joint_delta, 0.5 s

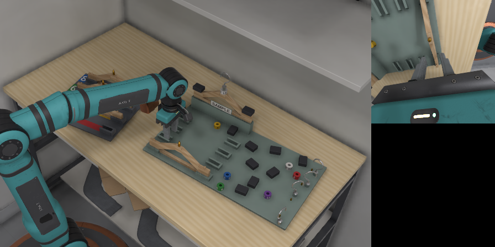R joints 27 -13 114 1 79 -111, 470 -209 144, 0 1 -100, -99 12 0, 34. Camera -612 -798 1376, 65 32 -69, 46 -89 3

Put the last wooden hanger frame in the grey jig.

R543513490493496465500
